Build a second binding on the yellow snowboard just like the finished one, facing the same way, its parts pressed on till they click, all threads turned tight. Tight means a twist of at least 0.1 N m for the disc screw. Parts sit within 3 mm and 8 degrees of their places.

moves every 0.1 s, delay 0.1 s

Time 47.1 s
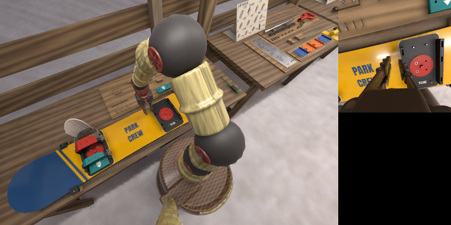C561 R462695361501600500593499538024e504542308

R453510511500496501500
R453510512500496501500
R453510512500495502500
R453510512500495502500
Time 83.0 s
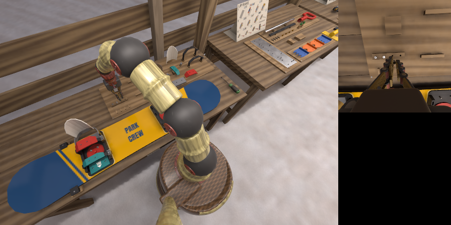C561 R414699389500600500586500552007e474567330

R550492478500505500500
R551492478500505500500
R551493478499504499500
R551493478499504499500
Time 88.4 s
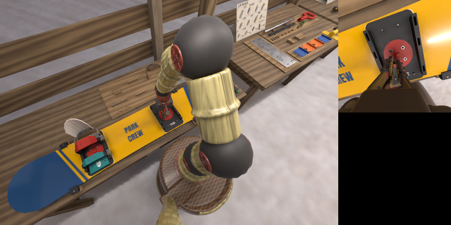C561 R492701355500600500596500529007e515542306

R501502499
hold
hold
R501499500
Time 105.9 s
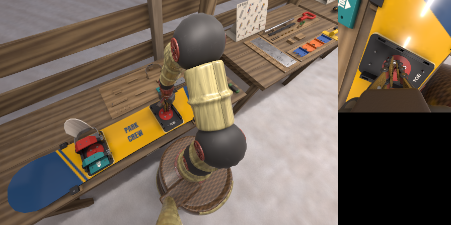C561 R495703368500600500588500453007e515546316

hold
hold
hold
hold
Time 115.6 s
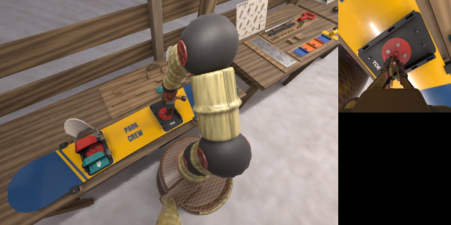C561 R500701361500600500497500600007e517542309

hold
R501500500
R501499500
R501498500
R501498499
R500500499
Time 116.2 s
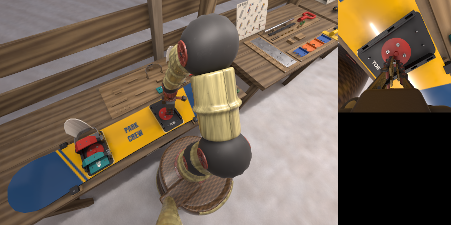C561 R500701360500600500497500600007e518542308

R500502499
hold
hold
hold
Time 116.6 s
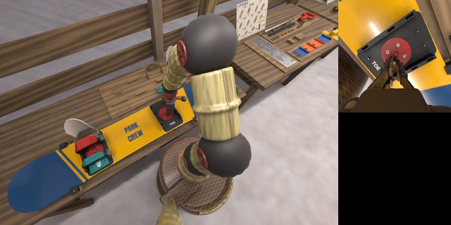C561 R500702360500600500497500600007e517543309

R501500500
R501502501
R501504500
R501504500
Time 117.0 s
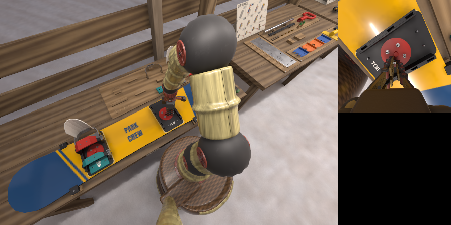C561 R500703361500600500497500600007e517543310

hold
hold
R500500499
R500498499
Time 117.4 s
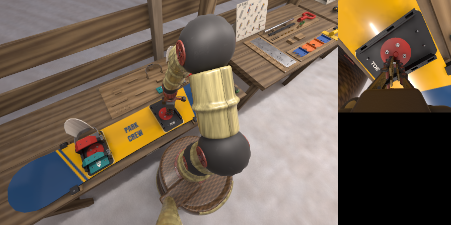C561 R500703361500600500497500600007e517544311

hold
hold
R501500499
R501502500
R501503500
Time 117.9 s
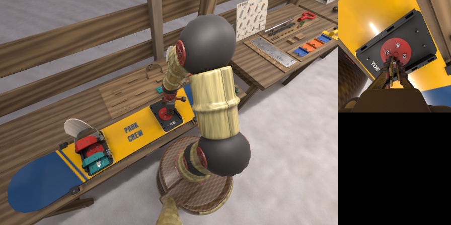C561 R500703361500600500497500600007e517543310

hold
hold
R501500500
R501498500
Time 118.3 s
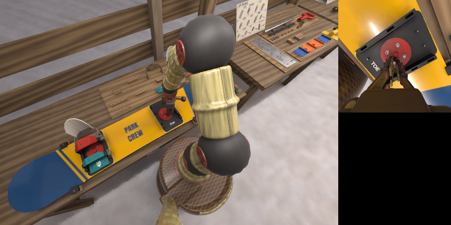C561 R500703361500600500497500600007e517544311

hold
R500498500
R500500500
R500502500
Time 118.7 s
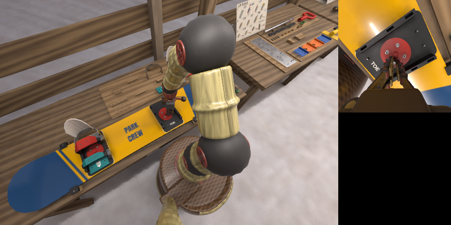C561 R500703361500600500497500600007e517543310

R500503500
hold
hold
R500500500
R501498500
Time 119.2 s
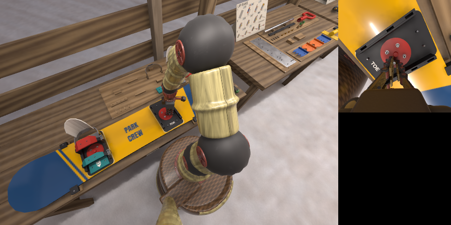C561 R500703361500600500497500600007e516544311

R501498499
R502498498
R501500498
R501503498
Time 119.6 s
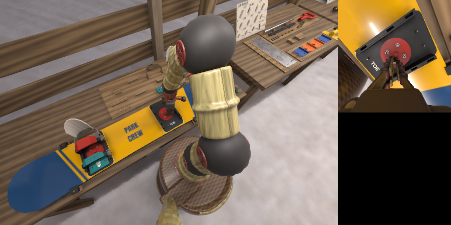C561 R500703361500600500497500600007e517543310

hold
hold
R500500500500499500510
R500500500500500500506
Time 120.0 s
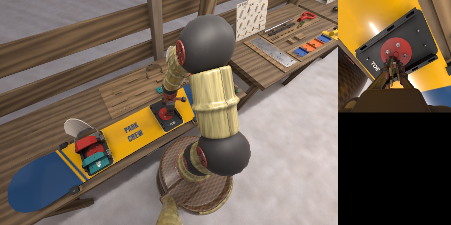C561 R500703360500600500497500600007e517544311

hold
hold
hold
hold
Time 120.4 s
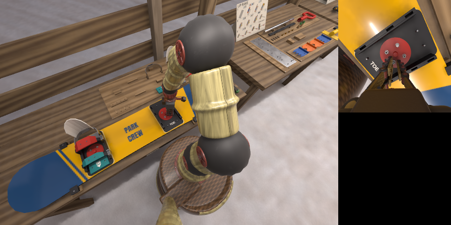C561 R500703361500600500497500600016e517544311

R500499498
R501488498
R501476498
R501463498
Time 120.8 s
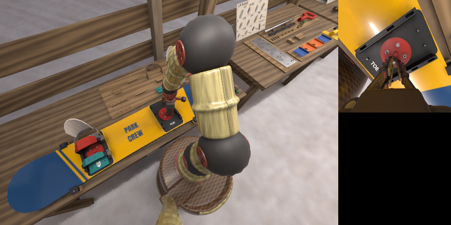C561 R500703360500600500497500600013e517543310

R501464497
R500481498
hold
hold
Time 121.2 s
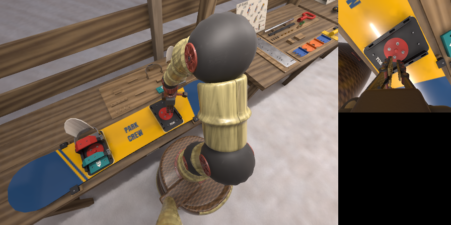C561 R500691361500600501497499600013e520538301

hold
R502498499
B500495500
B499486500
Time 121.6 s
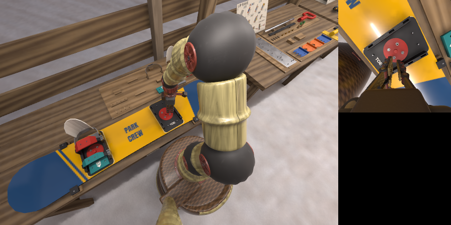C561 R500691360500600500497500600013e520538301

B498476500
B498467500
B498458500
B497451500
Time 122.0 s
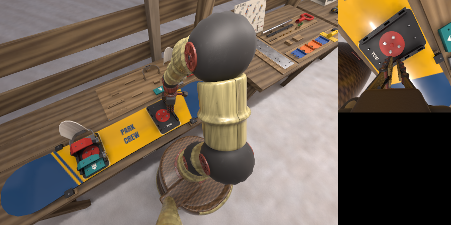C561 R501691361500600500497500600013e521538302

B496445500
B496441500
B496439500
B496438500
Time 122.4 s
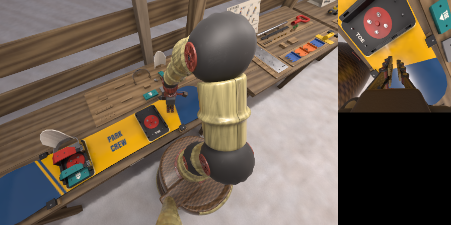C561 R501691361500600500497500600013e521538301

B496438500
B496441500
B496445500
B496451500
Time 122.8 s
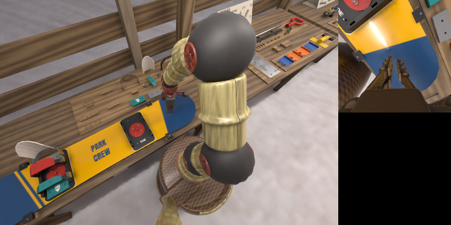C561 R500691360500600500497500600013e523538302

B497458500
B498467500
B499476500
B499485500
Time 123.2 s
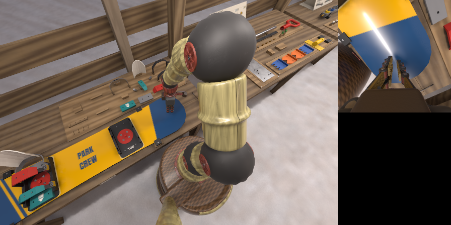C561 R499691360500600500497500600013e520538301

hold
hold
hold
hold
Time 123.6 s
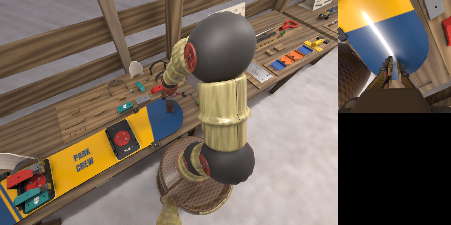C561 R500691360500600500497500600013e520538300

hold
R503492500500504500540
R506486501500510500540
R512489503500522500540
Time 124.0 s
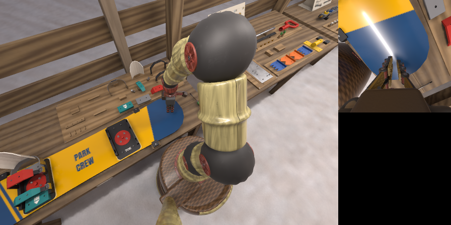C561 R500690360500600500499500600013e521538300

R518497504500533500540
R521501506500540500540
R522501506500542500500
R522501506500542500500
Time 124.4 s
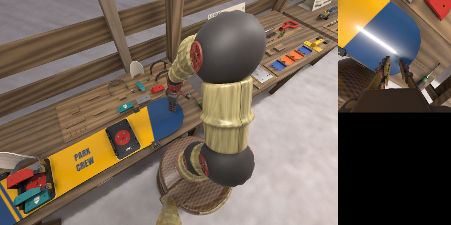C561 R507688363500600500542500591032e523537300

R522501505500542500500
R522501505500542499500
R522501505500542499500
R521501505500542500500
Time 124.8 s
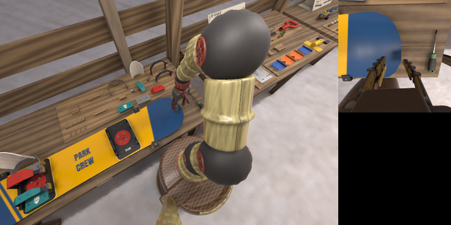C561 R516689365500600499588501548056e525538302

R521500505501542500500
R522500506501542499500
R522501506500541499500
R521501506500541500500
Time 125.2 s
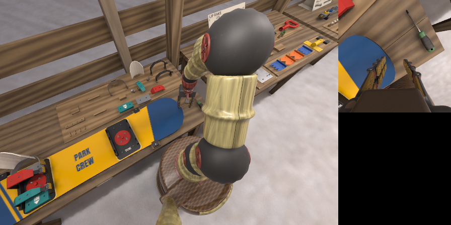C561 R525690368500600500599500486056e528538304

R521501505500542500500
R522501504500542499500
R522501505500542499500
R521500506500542500500
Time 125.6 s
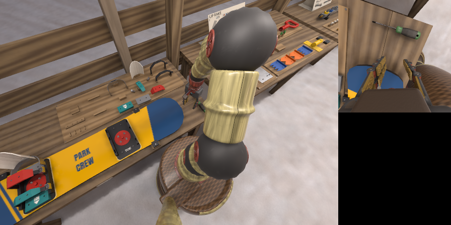C561 R534691371500600499572500431056e531539307

R521500505500542500500
R521501505501542499500
R521501505501542499500
R520501505500542500500
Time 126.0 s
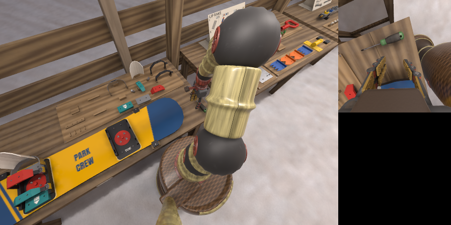C561 R543692374500600500517500401056e534540310

R520500505500542500500
R521500506500542499500
R521501505500541499500
R520504504501541500500
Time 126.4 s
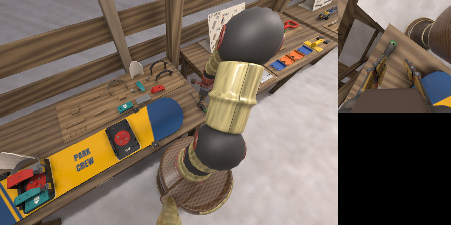C561 R551693376499600499463499407056e538542313

R519507504501538500500
R513515502500525499500
R506520501500512499500
R501515499
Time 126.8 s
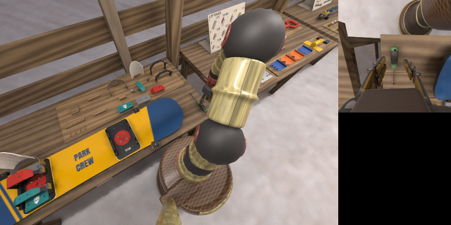C561 R560697379499600500417499445056e542545318

hold
hold
hold
hold
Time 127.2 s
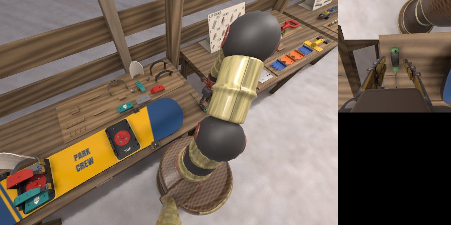C561 R560701379500600500415500447056e543547320

hold
R499508499
R499517498
R500519497
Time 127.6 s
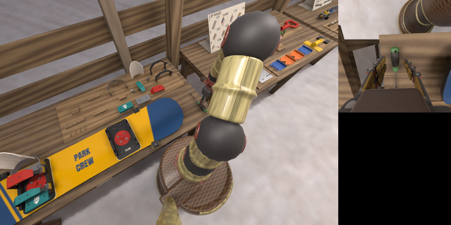C561 R560702379500600500415500447056e543548321

R500516498
R500515498
R500513498
R500508498
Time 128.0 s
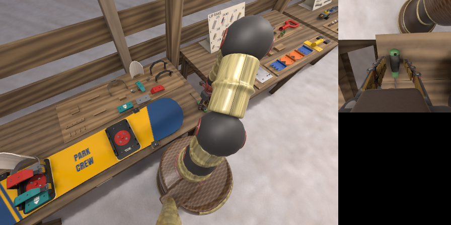C561 R560711378500600499415500447056e545552327

hold
hold
R500497499501500500460
R500498499501500500460
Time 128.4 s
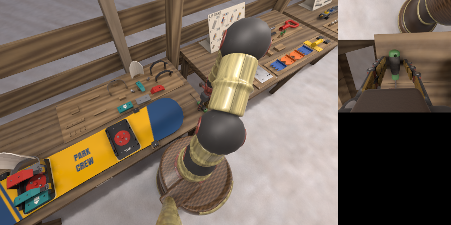C561 R560713378500600500415500447056e545553328

R500498499500500500460
hold
R500499499500499500460
R499499499500500500460
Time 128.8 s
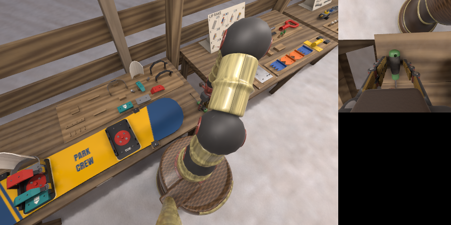C561 R560713378500600500415500447049e545553328

R499498499500500500460
R500498499
hold
hold
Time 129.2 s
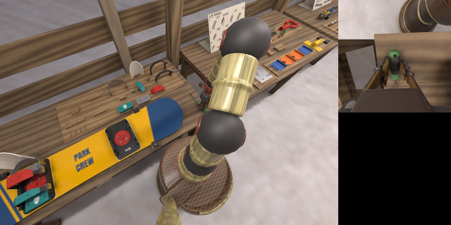C561 R560713378500600500415500447033e545553328

R500497499
R500492499
R500486499
R500483498
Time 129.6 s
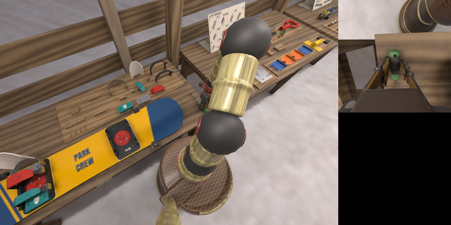C561 R560712378500600500415500447032e545553327

R499485498
R500490499
hold
R500498499
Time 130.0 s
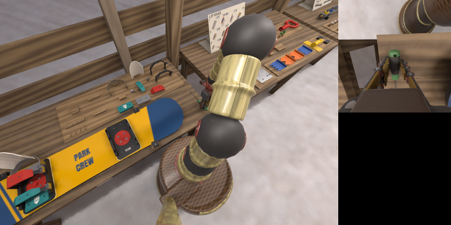C561 R560707378500600500415500447032e544550324

hold
hold
hold
hold
R499498498
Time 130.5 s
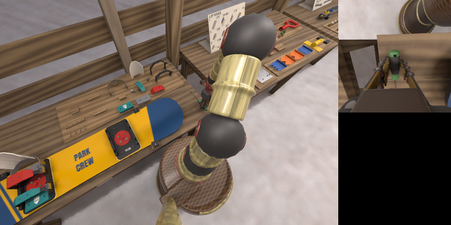C561 R560707378500600500415500447032e544550324

hold
hold
hold
R494493505497500498500
R488488511493500495500
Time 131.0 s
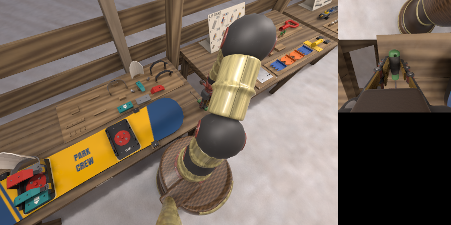C561 R560707378500600500415500447032e544550324

R484483517489500493500
R481480518487500492500
R480478520486500491500
R480478520486500491500
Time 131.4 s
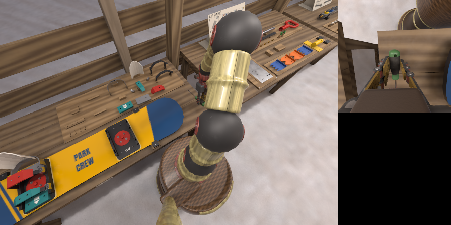C561 R554701384509598485415500447032e537551330

R480478520486501492500
R480478520486501492500
R479478520485500491500
R479479520485500491500
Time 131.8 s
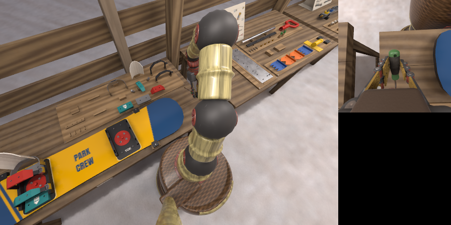C561 R545692393522591464415500448032e530556342

R480480518486500492500
R483483516488500493507
R489494510492500496500
R494505505496500498500
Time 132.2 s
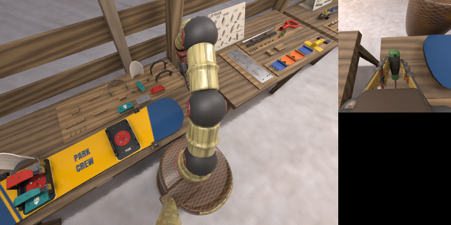C561 R538684401532579448415500447032e522566354

R497510502
R497510503
R497510503
R497509503
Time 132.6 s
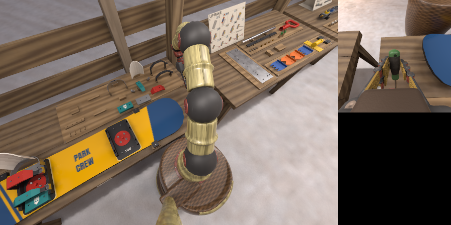C561 R535687404535575444415500448033e520572359

R498505503
hold
hold
R495499506505500502500
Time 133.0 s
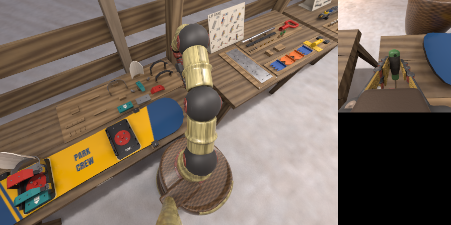C561 R535689406535575443415500447033e519575362

R493496510508500504500
R490492515512500507500
R489490517514501509500
R488489518515500509500
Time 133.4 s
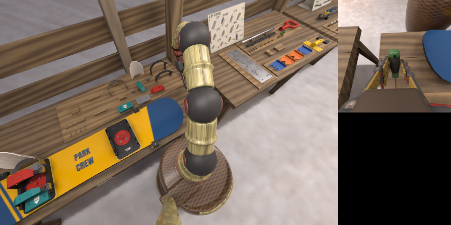C561 R533687408533579448415500447032e520571359

R488489519516500510500
R487490519516500510500
R487492519516500510500
R487495518516500510500
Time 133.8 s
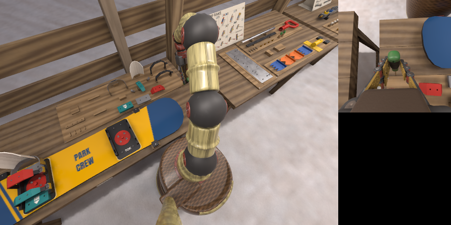C561 R528681417520592467415500447032e522561351

R488496518515500510500
R489498517514500509500
R489500516514500508490
R491502513511500507500
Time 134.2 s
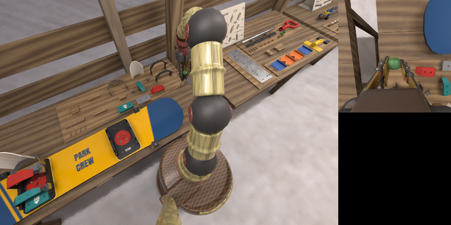C561 R524678424509598485415500447032e524555344

R493503508508500506500
R496503503
R499503499502500501500
hold
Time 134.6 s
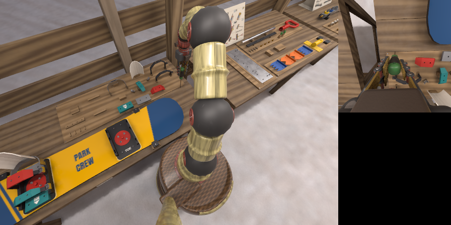C561 R520678429501600499415500447032e525553341

hold
hold
hold
R500490497
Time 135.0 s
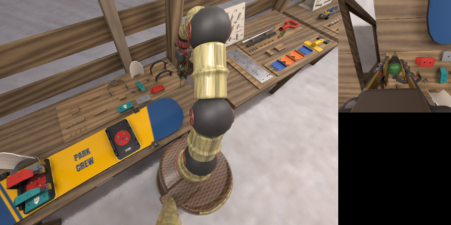C561 R520678429500600499415500447031e525553340

R500476497
R500458497
R499450495501497500500
R495456492500491500500
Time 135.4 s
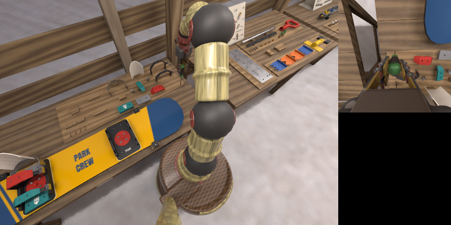C561 R520669428500600500415500447031e526549335

R491468488500484500500
R487478484499475500500
R483483480499468500500
R481487476500463500500
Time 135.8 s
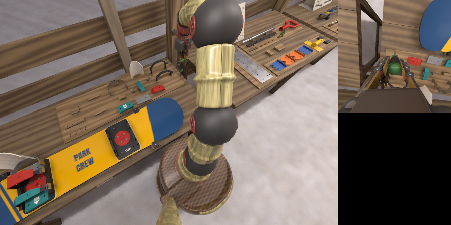C561 R517655424500600501430500429031e525543327

R480491473500459500500
R479495471500458500500
R478498472500458500500
R478499473499458500500
